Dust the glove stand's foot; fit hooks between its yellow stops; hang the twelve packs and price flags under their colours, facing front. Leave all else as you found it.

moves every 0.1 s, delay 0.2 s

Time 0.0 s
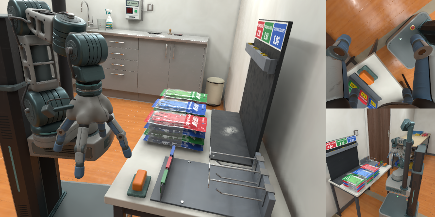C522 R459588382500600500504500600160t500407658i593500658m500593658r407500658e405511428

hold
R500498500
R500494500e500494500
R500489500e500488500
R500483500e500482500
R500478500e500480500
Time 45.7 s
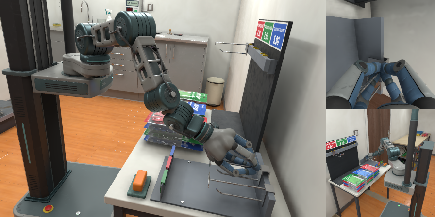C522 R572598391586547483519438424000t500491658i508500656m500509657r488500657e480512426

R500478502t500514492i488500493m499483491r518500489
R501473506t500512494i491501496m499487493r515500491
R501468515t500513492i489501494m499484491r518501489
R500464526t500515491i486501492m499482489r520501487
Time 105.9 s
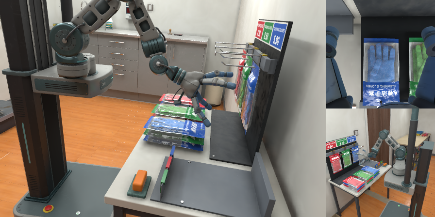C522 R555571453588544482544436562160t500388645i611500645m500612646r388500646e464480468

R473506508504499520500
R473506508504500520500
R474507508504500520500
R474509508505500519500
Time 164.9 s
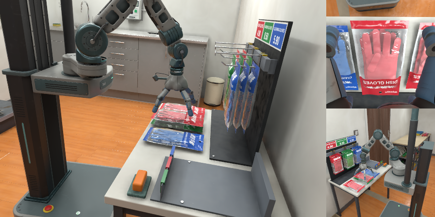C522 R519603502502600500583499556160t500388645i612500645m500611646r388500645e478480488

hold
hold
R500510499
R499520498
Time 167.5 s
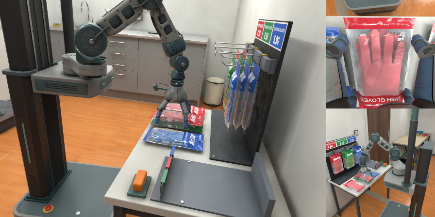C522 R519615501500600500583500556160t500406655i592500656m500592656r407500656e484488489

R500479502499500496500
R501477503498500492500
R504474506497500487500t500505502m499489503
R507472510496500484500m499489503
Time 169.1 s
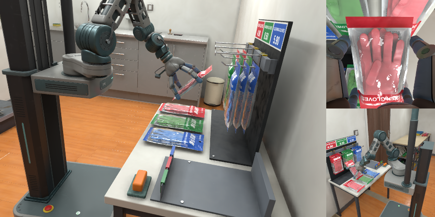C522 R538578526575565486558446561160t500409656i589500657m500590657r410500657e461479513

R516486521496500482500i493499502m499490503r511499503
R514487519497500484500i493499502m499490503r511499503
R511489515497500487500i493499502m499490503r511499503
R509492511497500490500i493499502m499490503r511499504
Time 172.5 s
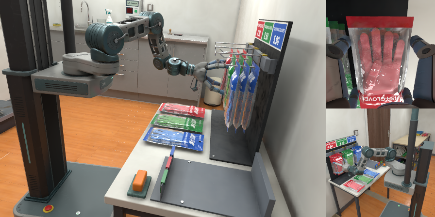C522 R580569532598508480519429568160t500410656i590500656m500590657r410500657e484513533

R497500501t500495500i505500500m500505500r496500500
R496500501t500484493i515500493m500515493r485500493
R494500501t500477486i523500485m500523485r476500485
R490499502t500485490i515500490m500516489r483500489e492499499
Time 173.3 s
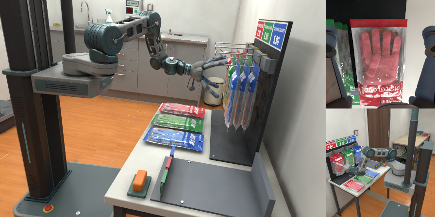C522 R574569533598509480520429568160t500387645i612500645m500613645r387500645e479511534

R476504505504500516500
R475507506504500518500
R474510506504500519500
R475512506504500520500
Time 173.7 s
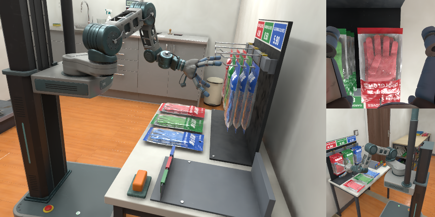C522 R564571535594527482532432566160t500389646i612500645m500611646r389500646e473498531

R476513505504500520500
R477514505505500519500
R478516505505501519500
R479517505504501520500
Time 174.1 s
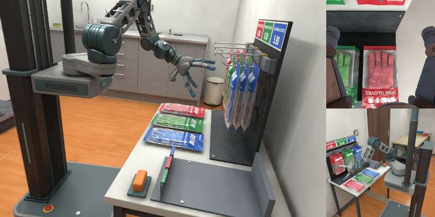C522 R553576537584553484550440563160t500389646i612500645m500611646r389500646e468486524

R480517505504500520500
R480517505505499520500
R481518504505500519500
R482519504505500519500
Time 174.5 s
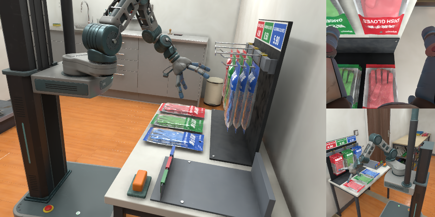C522 R544584539566574487565453559160t500389646i612500645m500611646r389500646e469481519

R483521504504500519500
R484522503504500520500
R485523504505500520500
R486525503505500519500
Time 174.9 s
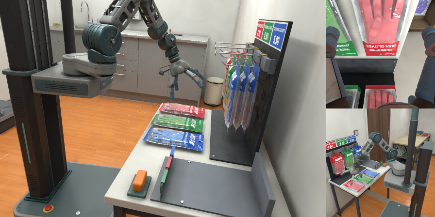C522 R536593540543590491576469557160t500389646i612500645m500611646r389500646e473481516

R488525502505500518500
R491524501504500517500
R494521501504499516500
R497518501503500513500e519519496
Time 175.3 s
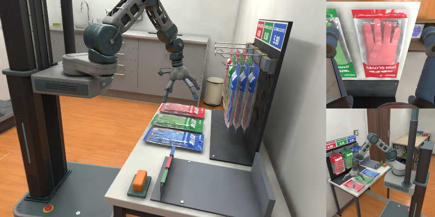C522 R529603542518598496582487556160t500389646i612500645m500611646r389500646e482486515

R499514500502500509500e514516497
R499508499502500505500
hold
hold
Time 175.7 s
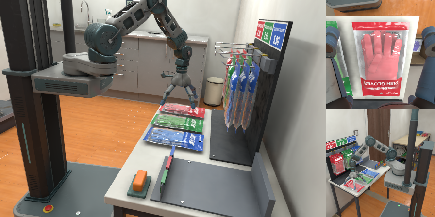C522 R527610542501600499583500556160t500389646i612500645m500611646r389500646e488492514

hold
hold
R501510501
R502520502
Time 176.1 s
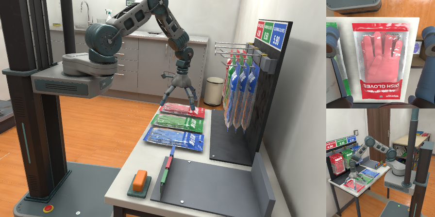C522 R527611542500600500583500556160t500389646i612500645m500611646r389500646e488492513

R502523501
R501519500
R500516499500500500500
R500514500
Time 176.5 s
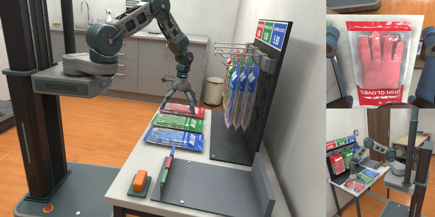C522 R528618542500600500583500556160t500389646i612500645m500611646r389500646e491497516

R500509501
hold
hold
hold
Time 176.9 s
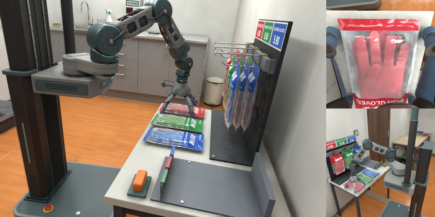C522 R528623542500600500583500556160t500389646i612500645m500611646r389500646e493500517

R500499499t500512509i488500509m500488509r512500509
R500497499
R500496500t500513508i487500508m500488508r513500508
R499497500t500504501i495500502m500496501r506500502
Rt500509503i486500505m500487505r514500505
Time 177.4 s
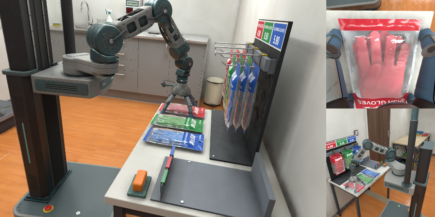C522 R528622542500600500583500556160t500396652i606500651m500605651r395500651e492499517

R500498500t500514505i477500508m500478508r522500508
Rt500515505i475500508m500476508r523500508
Rt500513505i478500508
Rr520500506
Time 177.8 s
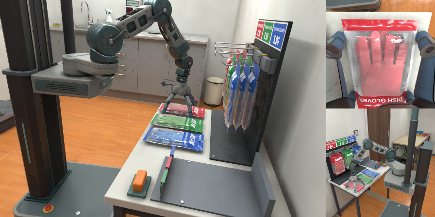C522 R528621542500600500583500556160t500402654i599500653m500599653r402500654e492498517

Rt500510504
hold
R500501500
R499495500
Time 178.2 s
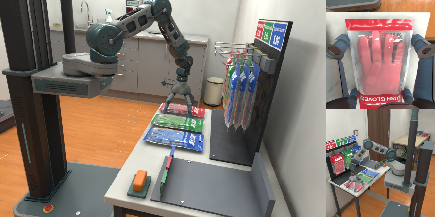C522 R528620542500600500583500556160t500407656i592500656m500592656r408500656e492498516

R499487500499500499500t500507502
R500481500499500496500t500507502
R501479500498500492500
R501478499497500487500m500488504r513500504
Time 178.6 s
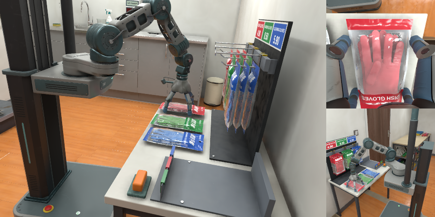C522 R528616542502600499583499556160t500409657i590500657m500590656r410500657e490495516

R502476499496500484500
R504474499496500482500
R507473499496500482500t500506502
R508473499495500481500
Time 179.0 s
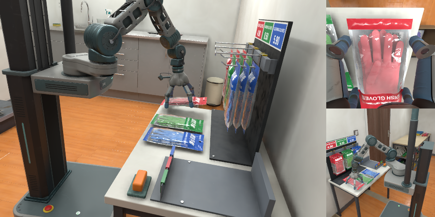C522 R530606542524597496581483556160t500410657i589500657m500590657r410500657e480487516

R508474498495500481500
R509475499495500481500
R510475498495500481500t500506502
R511476498495500481500i490499502e484503510
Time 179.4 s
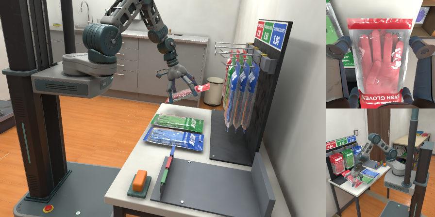C522 R534595541549587491574465558160t500410657i589500657m500589657r411500657e471482519

R511477498495500481500
R511477497496500481500
R511478498496500481500i491499503r512499504
R512478497495500481500i491499503r512499504
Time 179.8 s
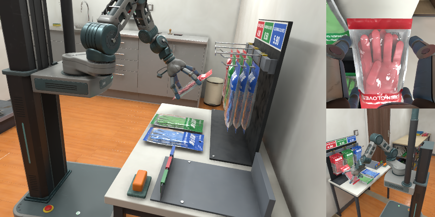C522 R539584540570570486562449560160t500410657i589500657m500589657r411500657e465483523

R512478497495500481500i491499503r512499503
R511480497496501482500t500506502i491499503r512499503
R510482498497500484500i491499503r512499503
R508485498497500487500i491499502r512499503
